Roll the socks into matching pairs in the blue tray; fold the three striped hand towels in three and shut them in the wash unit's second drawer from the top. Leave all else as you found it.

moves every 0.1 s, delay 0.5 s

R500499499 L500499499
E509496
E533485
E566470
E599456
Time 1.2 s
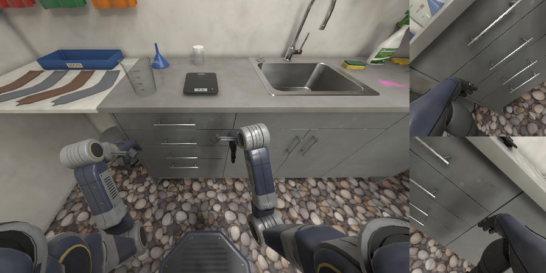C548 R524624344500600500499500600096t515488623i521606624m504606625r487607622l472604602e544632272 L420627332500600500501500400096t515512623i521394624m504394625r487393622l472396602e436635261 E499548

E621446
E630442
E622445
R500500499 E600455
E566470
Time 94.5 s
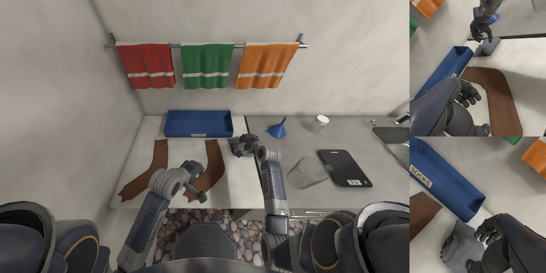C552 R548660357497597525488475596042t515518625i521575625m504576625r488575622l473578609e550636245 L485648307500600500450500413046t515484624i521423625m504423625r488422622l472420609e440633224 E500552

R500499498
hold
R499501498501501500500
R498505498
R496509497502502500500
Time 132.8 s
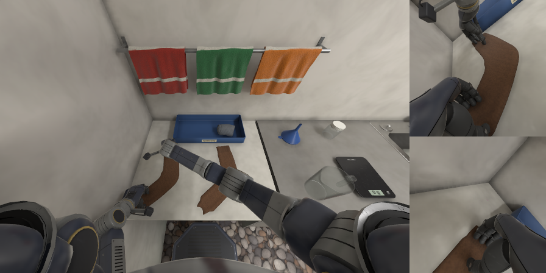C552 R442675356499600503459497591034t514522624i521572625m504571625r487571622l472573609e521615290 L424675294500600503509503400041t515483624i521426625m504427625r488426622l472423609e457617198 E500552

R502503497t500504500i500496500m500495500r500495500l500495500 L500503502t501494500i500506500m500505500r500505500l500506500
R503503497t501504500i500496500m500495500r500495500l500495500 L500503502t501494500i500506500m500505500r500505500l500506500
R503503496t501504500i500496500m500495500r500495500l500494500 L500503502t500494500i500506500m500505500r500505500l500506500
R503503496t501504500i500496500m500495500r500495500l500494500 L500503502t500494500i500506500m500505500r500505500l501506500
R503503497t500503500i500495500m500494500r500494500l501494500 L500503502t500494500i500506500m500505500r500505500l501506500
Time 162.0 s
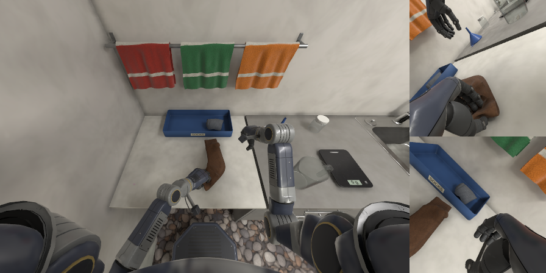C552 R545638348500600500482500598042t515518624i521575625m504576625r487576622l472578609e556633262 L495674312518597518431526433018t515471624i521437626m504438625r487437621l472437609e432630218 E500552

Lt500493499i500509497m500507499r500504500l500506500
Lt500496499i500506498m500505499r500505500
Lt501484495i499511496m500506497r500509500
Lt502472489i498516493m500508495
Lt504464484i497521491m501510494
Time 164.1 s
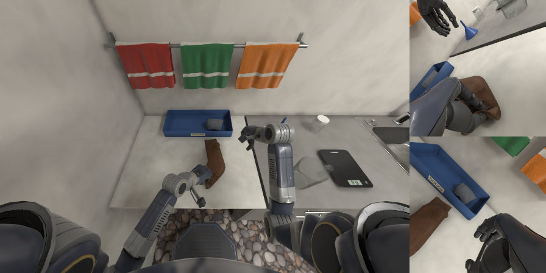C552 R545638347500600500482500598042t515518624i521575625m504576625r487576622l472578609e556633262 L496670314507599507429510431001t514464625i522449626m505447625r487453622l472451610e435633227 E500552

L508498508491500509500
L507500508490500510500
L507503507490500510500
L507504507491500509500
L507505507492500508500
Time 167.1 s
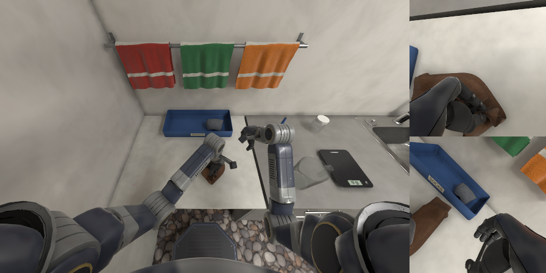C552 R545638347500600500482500598042t515518624i521575625m504576625r487576622l472578609e556633261 L505670323463585464439448441001t513464625i521450626m505448625r487453622l472450609e455629273 E500552

L502500503506497495500i500496500m500495500r500500499
L502499503506498495500r500502501
L502499503505498495500m499499501
L502499504505497495500
L502499504506497495500i500501501m499501501
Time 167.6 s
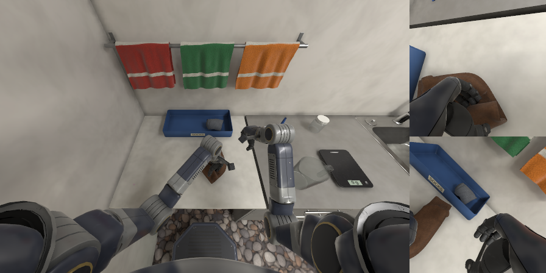C552 R545638347500600500482500598042t515518624i521575625m504576625r487576622l472578609e556633261 L506671326470591470436458436046t515485624i521424625m504423625r487422622l472421609e453631270 E500552

L502499503506497495500i500502501
L501499502506498495500i500502500m500502500
L501500503506498495500m500502500
L502499503505497495500
L502499503505497495500
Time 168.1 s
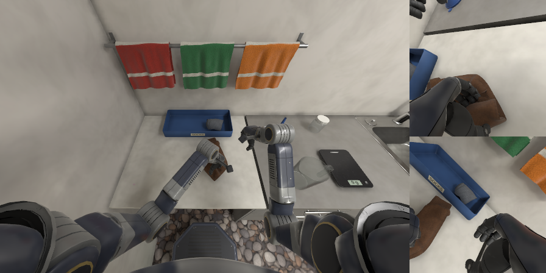C552 R545638347500600500482500598042t515518624i521575625m504576625r487576622l472578609e556633261 L508671328480596478436471429049t515484624i521421625m504419625r488422622l473420610e450632265 E500552

L502499503505498495500m500501500
L501499501504499497500
hold
L500500499
hold
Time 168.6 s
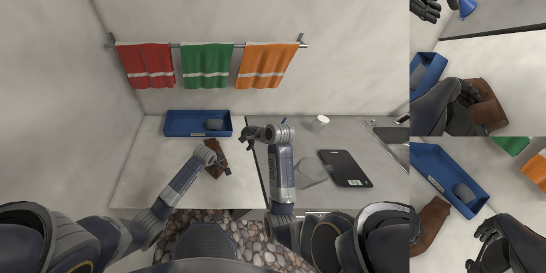C552 R545638347500600500482500598042t515518624i521575625m504576625r487576622l472578609e556633261 L510671331491599489438486423047t515484624i521423625m504422625r488422622l473420610e448634259 E500552

Lt500497500i500503500m500504500r500504500l500501500
L499496499501500499500t500495500i500502500m500502500r500506500l500506500
L498492498502500498500t501482497i500508499m501505499
L497489497503500498500t502472492i500514497m501507498r500504500l500506500
L497486496504500497500t502474492i500515497m500509498r500504500l500505500
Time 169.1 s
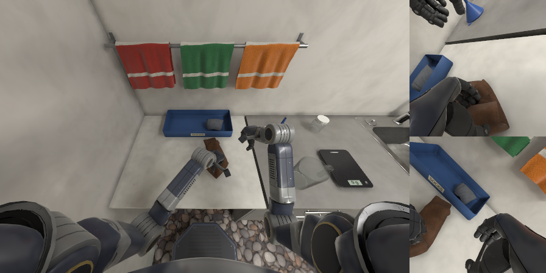C552 R545638347500600500482500598042t515518624i521575625m504576625r487576622l472578609e556633261 L510670332495600493439492422046t515484624i521423625m504423625r488422622l473420610e447634258 E500552

L496489495505500496500t501489497i500508499r500505500l500506500
L495493494505501495500t498522506i500490503m500496502r500497500l500497500
L494496492506502495500
L494498492505502496500
L497499495503501498500m500498500
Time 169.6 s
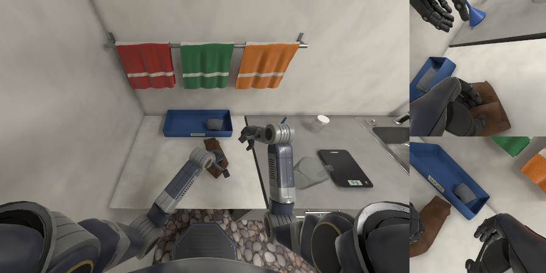C552 R545638347500600500482500598042t515518624i521575625m504576625r487576622l472578609e556633261 L510666331498600498438497421008t517457618i521437623m504432624r488430622l472428610e446635255 E500552

L499499498501500499500
hold
hold
L497500497502502498500
L494501495505503496500
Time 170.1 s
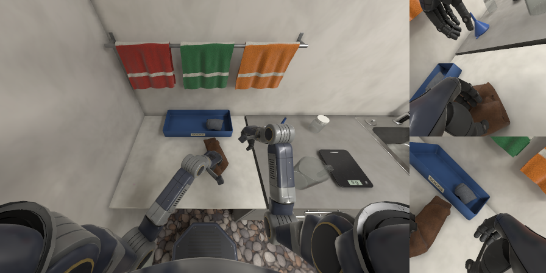C552 R545638347500600500482500598042t515518624i521575625m504576625r487576622l472578609e556633261 L508664329505600506437508423035t515478624i521428626m504428626r488427622l472425610e442636248 E500552

L493501494506503495500
L493501495505503496500
L494501495505504496500
L494501496505503496500
L496501497503502497500
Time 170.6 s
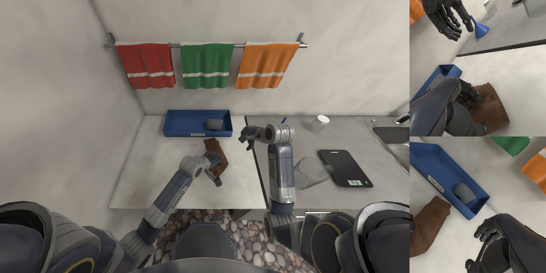C552 R544638347500600500482500598042t515518624i521575625m504576625r487576622l472578609e556633261 L507664328508599509436512424037t515479624i521427626m504427625r488427622l472425610e441636245 E500552

hold
L499500499500500500500
hold
R501499498
R507496495 L500501499
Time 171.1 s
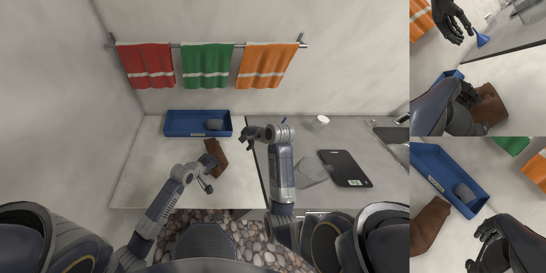C552 R545638347500600500482500598042t515518624i521575625m504576625r487576622l472578609e556633261 L504665327516597517433524430037t515479624i521427626m504427625r488427622l472425610e438635236 E500552

R515493491 L500503499
R523489487500501500500 L501505499
R528487485 L500506498
R529486485500501500500 L500507498
R529486485500501500500 L500508499
R525488486500501500500 L500507499
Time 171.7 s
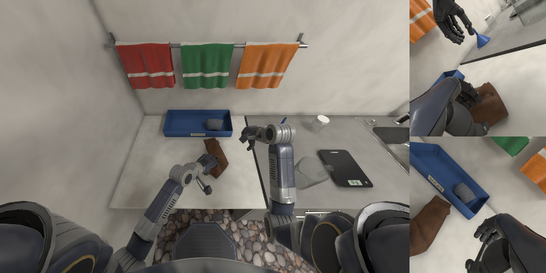C552 R546637347500600500482500598042t515518624i521575625m504576625r487576622l472578609e556633261 L504665327517597517433524430037t515479624i521427626m504427625r488427622l472425610e438635235 E500552

R520490488499502500500 L500506499
R515492490 L499505499
R511494492 L499505499
R508495494 L499505499
R507495494 L500504499
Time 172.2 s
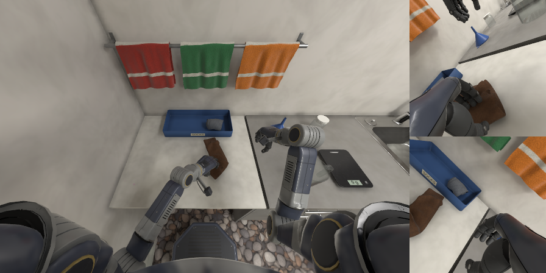C552 R562630339500600500484500599042t515518624i521575625m504576625r487576622l472578609e559633261 L504670327517597517432524430037t515479624i521427626m504427625r488427622l472425610e438635235 E500552

R505496495 L500503499
R503497497 L500502499
R502498498 L499502499
hold
hold
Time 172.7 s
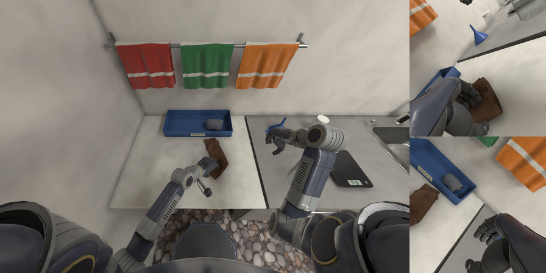C552 R569627335500600500486500599042t515518624i521575625m504576625r487576622l472578609e560633262 L504672327517597517432524430037t515479624i521427626m504427625r488427622l472425610e438635234 E500552

hold
L500501499501500499500t500495500i500506500m500505500r500506500l500504500
L500501500503500497500
L501502501503500497500t500495500i500506500m500505500r500506500
L501502501503500497500t500496500i500507500m500505500r500506500l500505500
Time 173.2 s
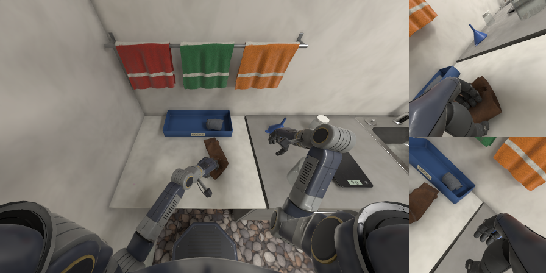C552 R571626334500600500486500599042t515518624i521575625m504576625r487576622l472578609e561632262 L504673327517597518433524430037t515479624i521427626m504427625r488427622l472425610e438635234 E500552

L501501500504500497500t500497500i500507499m500505500r500506500
L501502500504500497500t500497500i500507499m500505500r500506500l500505500
L502502501503500496500t500497500i500507500m500505500r500506499l500506499
L501502500503500496500t500497500m500505500r500506499l500506499
L501502500503500497500t500497500i500506500m500505500r500506500l500506500
L501502500503500497500t500496500i500507499m500505500r500505500l500505500
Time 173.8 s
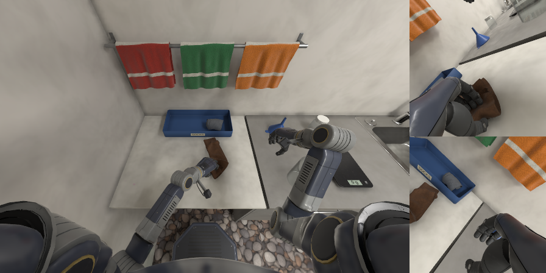C552 R571626334500600500486500599042t515518624i521575625m504576625r487576622l472578609e561632262 L505673328521595522434530431025t515473624i521434626m504433625r488434622l472430610e437635233 E500552

Lt500496500i500507499m500505500r500505500l500505500
Lt500495500i500507499m500505500r500506500l501505500
L500502499t500495500i500507499m500506500r500505500l501505500
Lt500494500i500507498m500507499r500506500l500505500
Lt500497499m500507499l500505500
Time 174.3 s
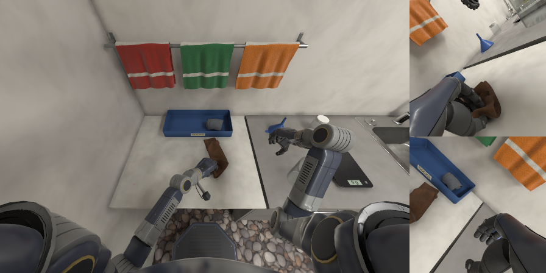C552 R571626334500600500486500599042t515518624i521575625m504576625r487576622l472578609e561632262 L506673329527592528436539434012t515469624i521443626m504441625r488443622l472439609e436634231 E500552

Lt500490497i499506498m500504498l500504500
Lt502477492i498512495m500507496
Lt503466486i497517492m501509495
Lt504464484i498519491m501510495
hold
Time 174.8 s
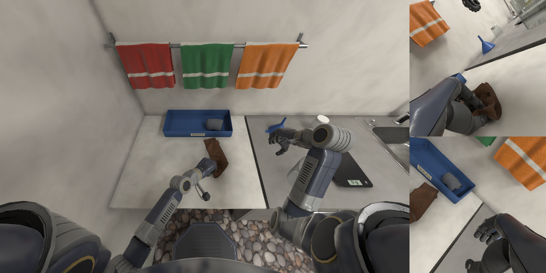C552 R571626334500600500486500599042t515518624i521575625m504576625r487576622l472578609e561632262 L506673329529591530437541434004t515467626i522450626m504447627r487451622l472448609e436634231 E500552

hold
L500500499498499502500
L501497500495497504500
L502493501493494505500
L502490502492493506500
L502489504491492508500
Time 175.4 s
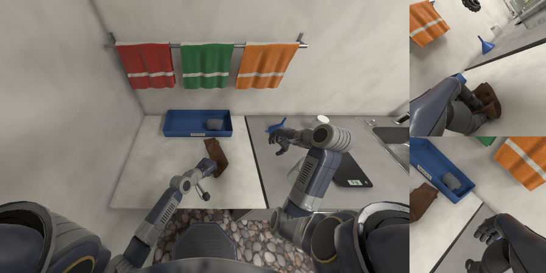C552 R571626334500600500486500599042t515518624i521575625m504576625r487576622l472578609e561632262 L507673329529591529437541434002t515465625i521449626m504448626r488453622l472451609e436634231 E500552

L502489504490491508500
L503490505489490508500
L503492506489490507500
L504493506490489506500
L504494507491488504500
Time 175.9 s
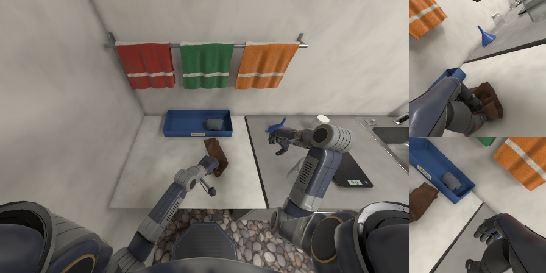C552 R571626334500600499486500599042t515518624i521575625m504576625r487576622l472578609e561632262 L507670329518596521440528425001t515465625i520449626m504449625r488453622l472451609e437635235 E500552

L505494508491488504500
R499499498 L505495509490488504500
L505496510490488503500
L505497511491488503500
L504497511491488504500
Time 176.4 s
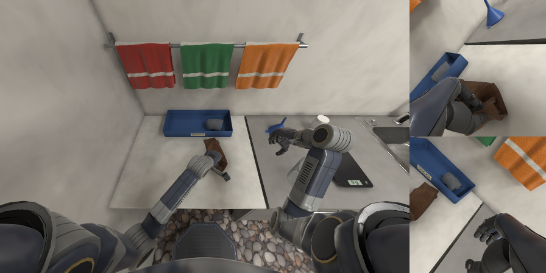C552 R571626334500600500486500599042t515518624i521575625m504576625r487576622l472578609e561632262 L509666333502600502456503410001t514465625i520449626m504449625r488453622l472451609e444635253 E500552

L503498511490488503500
L502500510490488501500
L500501510490488500500
L500502510490489500500
L500503510490489500500
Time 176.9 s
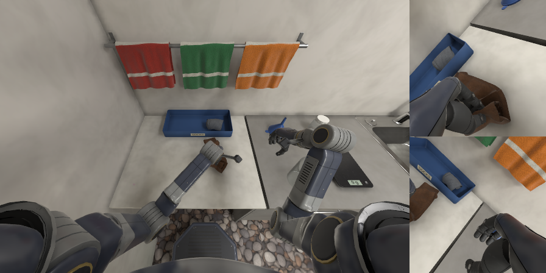C552 R571626333500600500486500599042t515518624i521575625m504576625r487576622l472578609e561632262 L511664338497599484479483404001t514465625i520449626m504449625r488453622l472451609e453631268 E500552

L500504511490488500500
L499505511490488500500
L499505509490489499500
L499505508492490499500
L499505506494492500500
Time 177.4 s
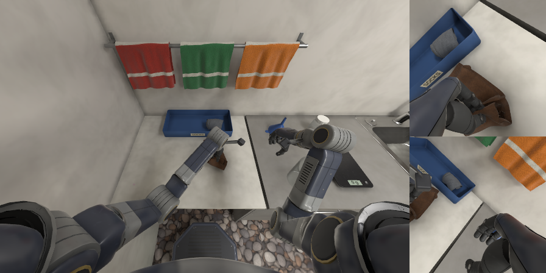C552 R571626333500600500486500599042t515518624i521575625m504576625r487576622l472578609e561632262 L512665343501594466498466406001t514465625i520449626m504449625r488453622l472451609e459626277 E500552

L498504504496495500500
L498501502498498500500
hold
hold
L499500499
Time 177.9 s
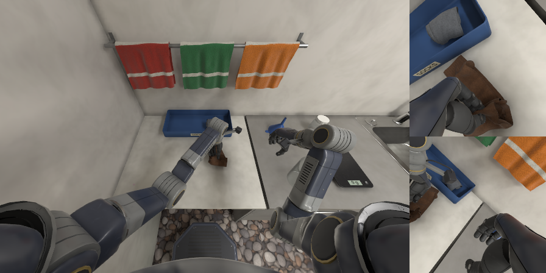C552 R571626333500600500486500599042t515518624i521575625m504576625r487576622l472578609e561632262 L513668348510586451516450415001t513465625i520449626m504449625r488453622l472451609e465619286 E500552

L499500500500499500500
L498501503500498500500
L497501506500497499500
L496502508499497499500
L496502507499497500500
L497501504
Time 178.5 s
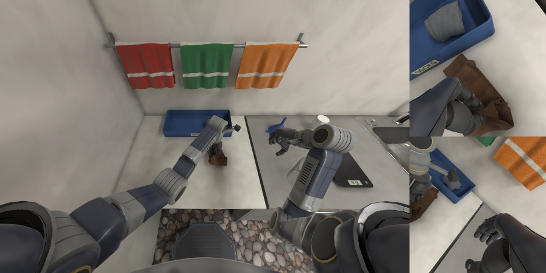C552 R571626333500600500486500599042t515518624i521575625m504576625r487576622l472578609e561632262 L513668349512585448519447417000t513465625i520449626m504449625r488453622l472451609e466616289 E500552

L499500500500499500500
L499500498
hold
hold
hold
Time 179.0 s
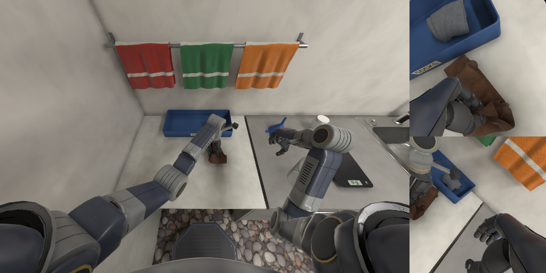C552 R571626333500600500486500599042t515518624i521575625m504576625r487576622l472578609e561632262 L512670352515584448523446419001t513465625i520449626m504449625r488453622l472451609e466614291 E500552

hold
L498499499
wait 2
L499500499
hold
Lt505470487i499517492m501506496r500497500l499498501
Lt503489495i501500499m500493499r499487501l498491501
Lt502511500i501484501m500479501r499477502l498480501
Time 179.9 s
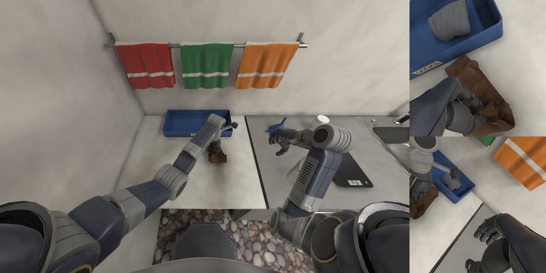C552 R571626333500600500486500599042t515518624i521575625m504576625r487576622l472578609e561632262 L511670352515584448523446419001t513465625i520449626m504449625r488453622l472451609e466614291 E500552

Lt502520501i500476500m500477501r499472501l501475500
Lt501522501i499477499m500483500r501483498l501483499
Li500487499m500491499r501493498l501492499
Lt500503499i500496499m500497499r501498499l501495499
Lt500499500r500499500
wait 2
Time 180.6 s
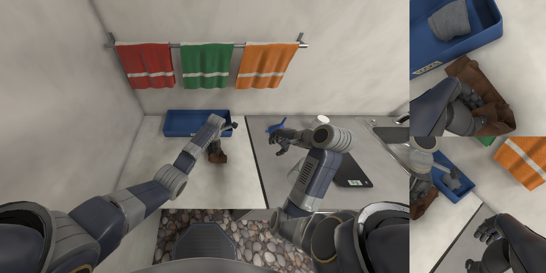C552 R571626333500600500486500599042t515518624i521575625m504576625r487576622l472578609e561632262 L511670353515584448523446419024t515473625i521436626m504431626r486431624l470432611e466614291 E500552

L499499500502500500500
L498499502505500501500
L497498503508500502500
L498497504509500502500
L498498504509500503500
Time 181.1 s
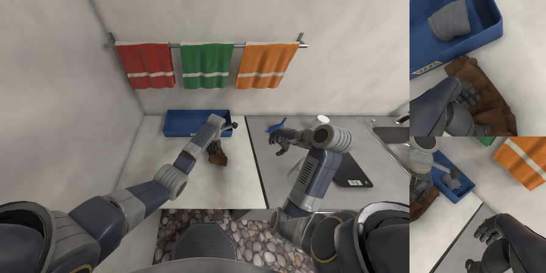C552 R571626333500600500486500599042t515518624i521575625m504576625r487576622l472578609e561632262 L511670353515584448524446419045t515483625i521424625m504423625r487423622l472421609e466614291 E500552

L498498503508500503500
L498499503508500502500
L498499504509500502500
L497498503509500502500
L497498503508500502500
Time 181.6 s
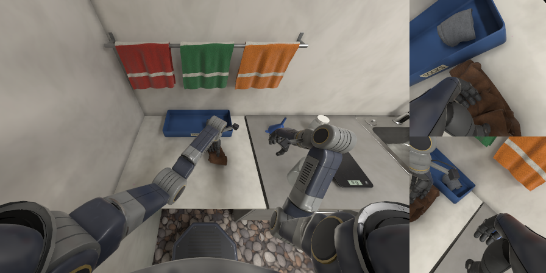C552 R571626333500600500486500599042t515518624i521575625m504576625r487576622l472578609e561632262 L511669355512590458525456414045t515483625i521424625m504423625r487423622l472421609e465617289 E500552

L498498504508500503500
L498499504509500503500
L498499503509500502500
L497499503508500502500
L498499502506500502500
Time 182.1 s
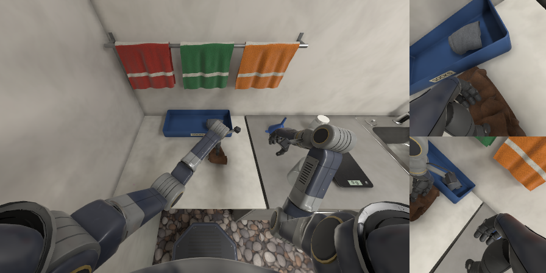C552 R571626333500600499486500599042t515518624i521575625m504576625r487576622l472578609e561632262 L510669358508596473527472408045t515483625i521424625m504423625r487423622l472421609e463620286 E500552

L499499501
L499499499501500500500
hold
hold
L499496499501500500500
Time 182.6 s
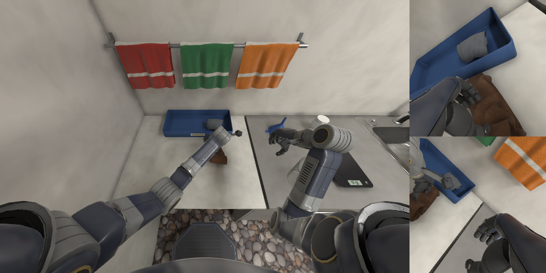C552 R571626333500600500486500599042t515518624i521575625m504576625r487576622l472578609e561632262 L509669361503599488528488405045t515483625i521424625m504423625r487423622l472421609e462622283 E500552

L499492498503500501500
L500488497504500501500
L500485496505500501500
L500484495505501501500
L499486493505503501500
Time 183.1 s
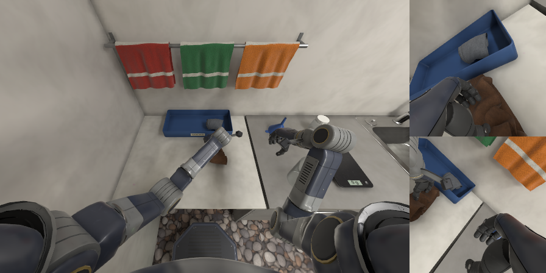C552 R571626333500600500486500599042t515518624i521575625m504576625r487576622l472578609e561632262 L509668361503599490528490404045t515483625i521424625m504423625r487423622l472421609e461623282 E500552

L497487493503506501500
L495488492501509501500
L491488491500511500500
L488489489500511500500
L484489488500511500500
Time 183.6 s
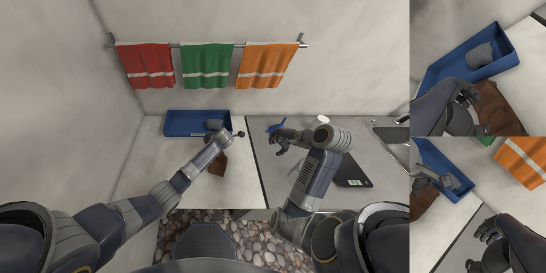C552 R571626333500600500486500599042t515518624i521575625m504576625r487576622l472578609e561632262 L509661360500600499526499403045t515483625i521424625m504423625r487423622l472421609e460625279 E500552

L481489486500512500500
L477490485500511500500
L474490484500511500500
L472491482499511500500
L469491481499511500500
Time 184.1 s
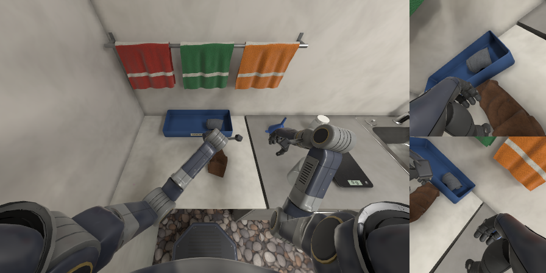C552 R571626333500600499486501599042t515518624i521575625m504576625r487576622l472578609e561632262 L505655355500600500509500400045t515483625i521424625m504423625r487423622l472421609e455628276 E500552

L465492480500511500500
L463493478500511500500
L460494476500511500500
L458494475499511500500
L455495474499511500500
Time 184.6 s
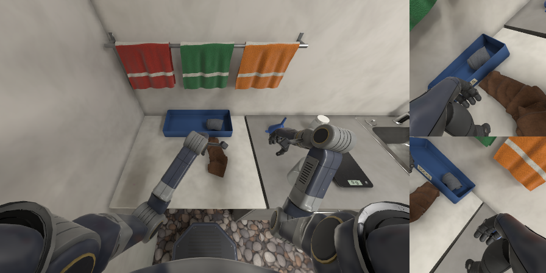C552 R571626333500600499486500599042t515518624i521575625m504576625r487576622l472578609e561632262 L490649346500600500485500401045t515483625i521424625m504423625r487423622l472421609e445633263 E500552

L453496474500511500500
L455497475500510501500
L459498476500509501500
L467499481500508500500
L476500486499506500500
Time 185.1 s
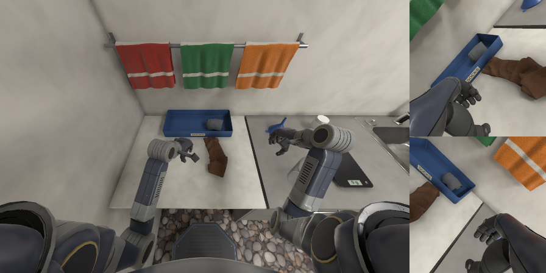C552 R571626334500600500486500599042t515518624i521575625m504576625r487576622l472578609e561632262 L471646335500600500467500406045t515483625i521424625m504423625r487423622l472421609e442636249 E500552

L487500492
hold
L499500499
hold
L501500499t500496500i500503501m500504501r500504500l500504500
